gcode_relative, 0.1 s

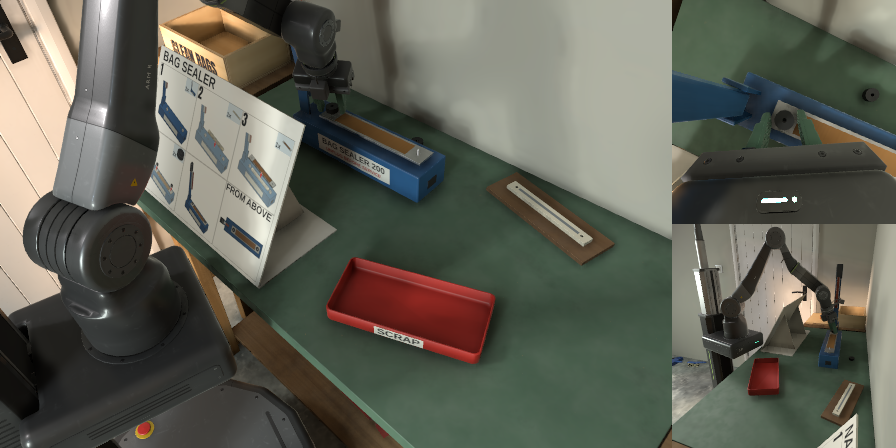R 571 287 103, 24 24 -94, 71 -70 0, 37. Base. Camera 144 -604 736, 29 64 -71, 87 -48 -7

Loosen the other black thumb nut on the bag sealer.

G91 G1 X-0.2 Y0.3 Z0.0 A0.0 B0.1 C-4.6 S36.7
